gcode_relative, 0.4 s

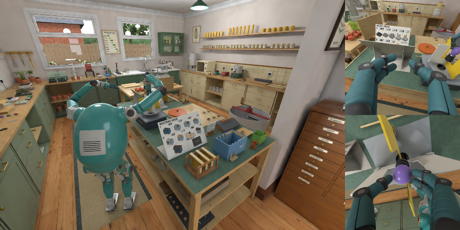R 403 -362 302, -1 1 -100, -95 -31 0, 41, tips 0 -30 145, 12 29 146, -12 29 146. L 537 -1 389, 57 -74 -36, -79 -61 0, 25, tips 0 21 146, 12 -20 147, -12 -20 147. Base. Camera -1083 -510 792, 90 -6 -43, -7 -100 -1

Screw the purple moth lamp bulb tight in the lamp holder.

T1 G91 G1 X0.2 Y0.2 Z-3.3 A0.0 B0.0 C0.2 S42.4
T1 M100 (thumb) 0.0 -1.3 1.1
T1 M100 (index) 0.0 1.2 0.2
T1 M100 (middle) 0.0 0.4 1.0
T2 G91 G1 X0.0 Y0.0 Z0.0 A0.0 B0.0 C0.0 S24.4
